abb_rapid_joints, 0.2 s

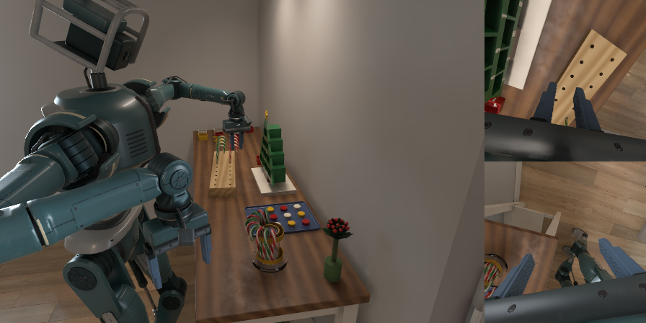R joints 113 90 -109 134 -87 92 -86, 301 -344 240, 0 0 -100, -77 -64 0, 96. L joints 113 91 -119 111 -92 86 134, 348 451 191, -3 0 -100, -92 -39 2, 26. Torso joints 477. Base. Camera 458 -819 679, -6 91 -40, 100 6 -3
T_ROB_R: MoveAbsJ [112.9,89.7,-109.3,133.8,-87.5,92.3,-85.8], vmax, fine, tool0;
T_ROB_R: g_MoveTo 96.1;
T_ROB_L: MoveAbsJ [113.4,90.5,-119.5,111.4,-92.0,85.8,133.9], vmax, fine, tool0;
T_ROB_L: g_MoveTo 26.4;
Set_torso [476.9];
Set_base [0.0,0.0,0.0];

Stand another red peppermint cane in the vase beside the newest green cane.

T_ROB_L: MoveAbsJ [111.9,93.5,-117.0,102.6,-92.4,87.3,149.8], vmax, fine, tool0;
